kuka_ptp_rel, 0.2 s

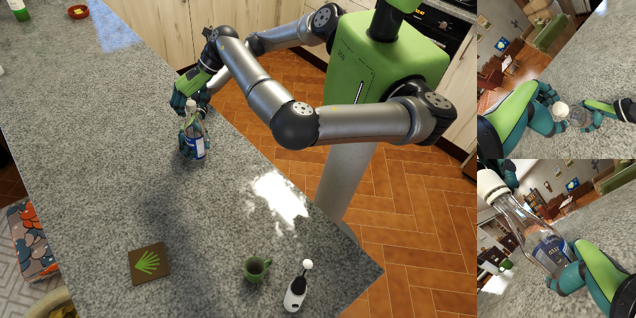R joints 37 49 -55 94 130 -29 0, 537 -91 958, -21 92 -32, 97 23 2, 33, tips 19 22 122, 22 70 123, 4 71 125, -12 78 122, -27 85 109. L joints 103 4 -91 89 66 -89 87, 543 -111 1131, 0 0 -100, -100 -3 0, 45, tips 15 -16 124, 21 -76 125, 3 -76 125, -12 -76 122, -28 -78 109. Camera 644 638 1778, -20 -61 -77, -95 31 0

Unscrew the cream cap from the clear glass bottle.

R: GRIP(18.5)
L: PTP_REL {A1 -1.91, A2 5.11, A3 1.82, A4 2.75, A5 1.79, A6 10.77, A7 -19.02}
L: GRIP(43.8)
L: SET_thumb({thumb_x 0.1, thumb_y -1.2, thumb_z -0.3})
